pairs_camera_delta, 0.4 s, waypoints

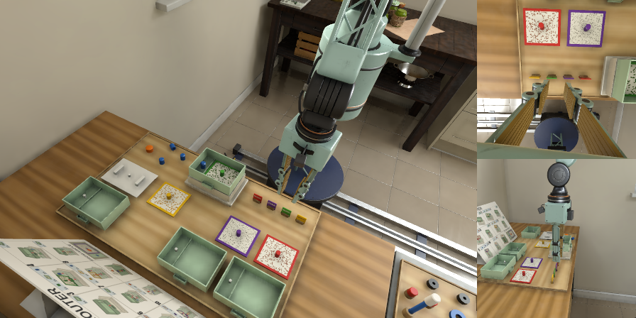R 152 93 845, -10 67 73, -82 -48 32, 37. Base. Camera 784, 9 -67 -73

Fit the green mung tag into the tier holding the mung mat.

position x=+9 y=+32 z=+26 rotation rx=+0.5 ry=-3.7 rz=-5.6 | base forward=+0 left=+0 turn_left=+0.0
